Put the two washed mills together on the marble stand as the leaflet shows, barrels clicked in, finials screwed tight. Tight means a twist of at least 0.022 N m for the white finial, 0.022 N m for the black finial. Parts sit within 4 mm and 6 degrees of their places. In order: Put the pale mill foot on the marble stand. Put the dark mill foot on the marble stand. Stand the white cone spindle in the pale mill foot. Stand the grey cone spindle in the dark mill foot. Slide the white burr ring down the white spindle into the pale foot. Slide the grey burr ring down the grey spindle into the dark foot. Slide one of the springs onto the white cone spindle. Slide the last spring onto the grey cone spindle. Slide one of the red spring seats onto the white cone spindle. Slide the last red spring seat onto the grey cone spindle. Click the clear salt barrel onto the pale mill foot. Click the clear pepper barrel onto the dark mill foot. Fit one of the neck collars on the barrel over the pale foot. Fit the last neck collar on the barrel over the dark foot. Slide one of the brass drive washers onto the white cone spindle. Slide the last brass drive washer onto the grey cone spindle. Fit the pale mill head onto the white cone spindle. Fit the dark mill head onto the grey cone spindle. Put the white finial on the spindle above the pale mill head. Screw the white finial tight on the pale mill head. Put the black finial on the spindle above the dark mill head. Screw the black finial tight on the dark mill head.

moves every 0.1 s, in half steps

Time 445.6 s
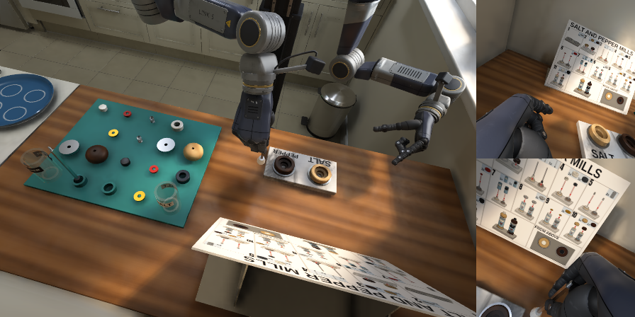C555 R521613336526595515472522407000t515538624i516555625m506545563r490542556l478542551e456566403 L613631355414550491490500599072t515512623i515394624m506456574r490460566l478461559e603624439

R600496509508502496500
R598500507508502498500
R600502503
R596506497
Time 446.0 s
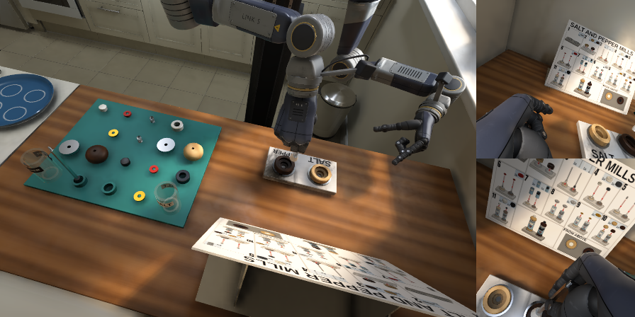C555 R547613337528594520471529409000t515538624i516555625m506545563r490542556l478542551e475564397 L613631355414550491490500599072t515512623i515394624m506456574r490460566l478461559e603624439

R586510493e586492491
R572512491e576490497
R554510492500500498500
R538510494
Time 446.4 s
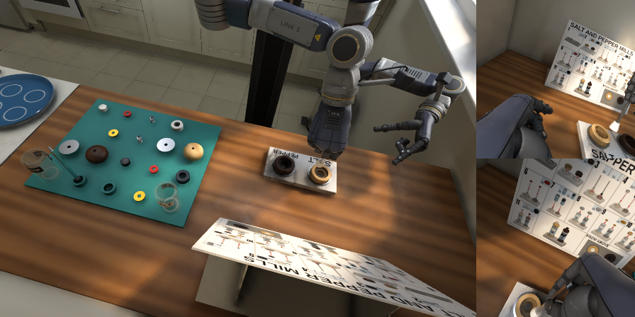C555 R563616335528594521471529409000t515538624i516555625m506545563r490542556l478542551e492563396 L613631355414550491490500599072t515512623i515394624m506456574r490460566l478461559e603624439

R518504498
R504500500
hold
hold
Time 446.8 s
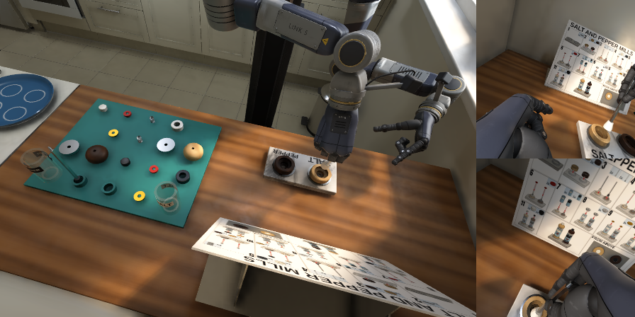C555 R566617334529594521471529409000t515538624i516555625m506545563r490542556l478542551e495563396 L613631355414550491490500599072t515512623i515394624m506456574r490460566l478461559e603624439

R498498504
hold
hold
hold
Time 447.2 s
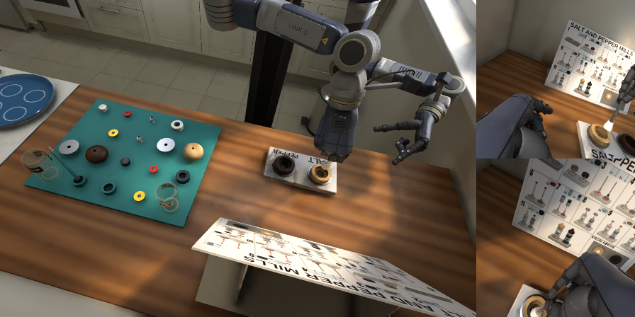C555 R566617334529594521471529409000t515538624i516555625m506545563r490542556l478542551e495563396 L613631355414550491490500599072t515512623i515394624m506456574r490460566l478461559e603624439

hold
hold
R496498504
R494498504
hold
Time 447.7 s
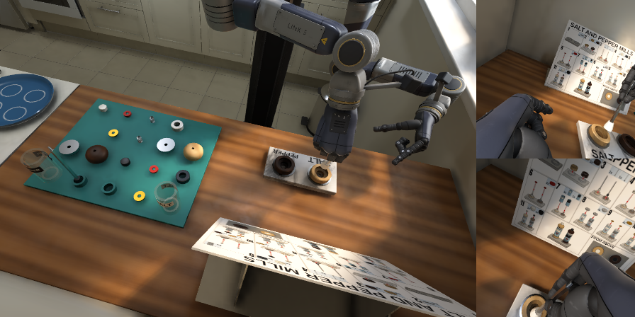C555 R565617334529594521471529409000t515538624i516555625m506545563r490542556l478542551e494563396 L613631355414550491490500599072t515512623i515394624m506456574r490460566l478461559e603624439

hold
hold
hold
hold
